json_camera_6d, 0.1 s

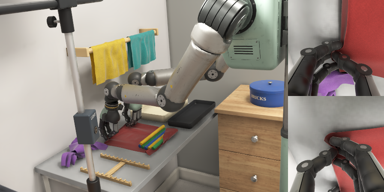R -69 133 1592, -13 90 42, 83 33 -45, 0, tips 0 -6 143, 23 -2 143, 0 9 148, -23 -2 143. L -164 183 1475, -12 89 43, 83 33 -45, 0, tips 0 2 143, 23 1 144, 0 -13 148, -23 3 143. Base. Camera 1393, -9 -95 -31
{"right": {"position": [-0.069, 0.133, 1.592], "rotation": [0.546, -0.294, 0.784, 0.828, 0.332, -0.452], "gripper": 0.000, "thumb": [0.000, -0.006, 0.143], "index": [0.023, -0.002, 0.143], "middle": [0.000, 0.009, 0.148], "ring": [-0.023, -0.002, 0.143]}, "left": {"position": [-0.164, 0.183, 1.475], "rotation": [0.542, -0.304, 0.783, 0.831, 0.329, -0.448], "gripper": 0.000, "thumb": [0.000, 0.002, 0.143], "index": [0.023, 0.001, 0.144], "middle": [0.000, -0.013, 0.148], "ring": [-0.023, 0.003, 0.143]}, "base": [0.000, 0.000, 0.000]}

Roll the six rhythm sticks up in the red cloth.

{"right": {"position": [-0.075, 0.133, 1.596], "rotation": [0.546, -0.297, 0.784, 0.823, 0.368, -0.434], "gripper": 0.000, "thumb": [0.000, 0.006, 0.137], "index": [0.023, -0.002, 0.143], "middle": [0.000, -0.003, 0.142], "ring": [-0.023, -0.003, 0.143]}, "left": {"position": [-0.170, 0.184, 1.479], "rotation": [0.542, -0.306, 0.783, 0.826, 0.364, -0.430], "gripper": 0.000, "thumb": [0.000, -0.011, 0.136], "index": [0.023, 0.003, 0.143], "middle": [0.000, 0.001, 0.143], "ring": [-0.023, 0.003, 0.143]}, "base": [0.000, 0.000, 0.000]}
